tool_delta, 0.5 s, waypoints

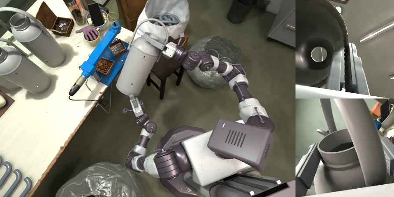R -10 736 559, -85 -13 50, 28 71 65, 84. L -127 904 332, -22 -88 42, 30 -47 -83, 5. Camera 1663, -3 95 32, 100 4 0

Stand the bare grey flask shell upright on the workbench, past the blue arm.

R425326493551497470491 L576568464457519517495
